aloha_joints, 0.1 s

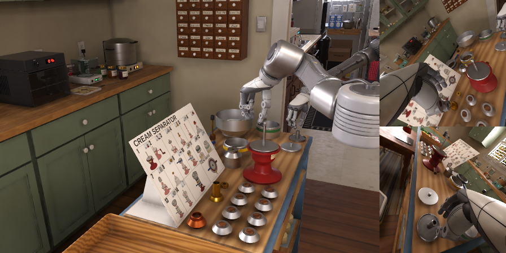R joints 19 84 -48 126 74 -33 -10, 476 -358 91, 0 0 -100, 57 82 0, 30, tips 15 28 134, 26 74 136, 7 74 135, -11 43 71. L joints 43 80 -37 141 66 -66 39, 528 240 314, 2 4 -100, -84 54 0, 33, tips 15 -26 134, 26 -76 135, 7 -76 135, -11 -43 71. Torso joints 808. Base. Camera 267 1254 679, 41 -84 -35, -90 -43 -2
[0.748, 1.393, -0.648, 2.455, 1.151, -1.152, 0.689, 0.32, 0.015, -0.026, 0.134, 0.026, -0.076, 0.135, 0.007, -0.076, 0.135, -0.011, -0.043, 0.071, 0.340, 1.469, -0.836, 2.204, 1.290, -0.584, -0.182, 0.29, 0.015, 0.028, 0.134, 0.026, 0.074, 0.136, 0.007, 0.074, 0.135, -0.011, 0.043, 0.071, 0.808, 0.000, 0.000, 0.000]

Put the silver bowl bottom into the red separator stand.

[0.637, 1.526, -0.590, 2.373, 1.333, -0.964, 0.427, 0.32, 0.015, -0.026, 0.134, 0.026, -0.075, 0.135, 0.007, -0.076, 0.135, -0.011, -0.043, 0.071, 0.341, 1.467, -0.837, 2.202, 1.291, -0.586, -0.183, 0.29, 0.014, 0.028, 0.134, 0.026, 0.074, 0.136, 0.007, 0.074, 0.135, -0.011, 0.043, 0.071, 0.807, 0.000, 0.000, 0.000]
